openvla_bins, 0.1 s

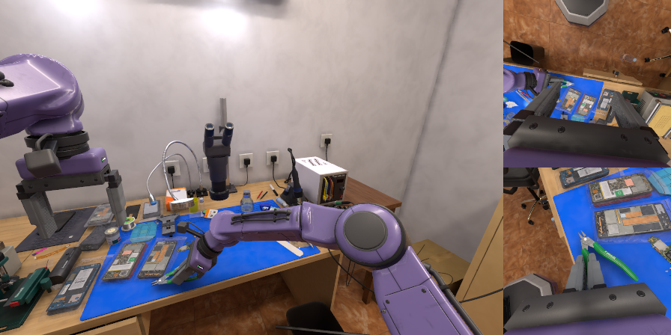R -205 307 581, -67 71 21, -10 -37 92, 9. L -284 93 354, 0 94 34, -94 11 -31, 94. Camera 520, 0 -94 -34

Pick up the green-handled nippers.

128 131 129 129 127 128 14 128 128 128 128 128 128 255
